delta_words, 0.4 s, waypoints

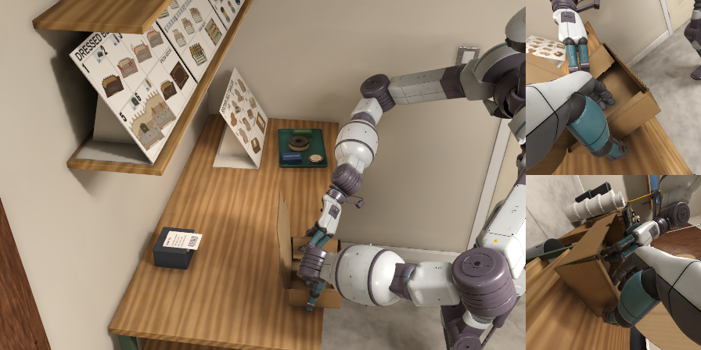R 138 1250 1408, -64 76 -6, -7 -14 -99, 49, tips 21 24 153, 29 94 155, 6 92 155. L 142 1284 1218, -14 99 0, -14 -2 -99, 84, tips 21 -6 153, 30 -111 155, 5 -110 154. Base. Camera 2149, 0 57 82, 100 0 0

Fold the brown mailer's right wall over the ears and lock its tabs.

R down 1 tipright 1 close 4t500504500i501501500m500496500 L down 5 near 2 tipnear 1 close 2t500500500i500503501m500500500 B500500500
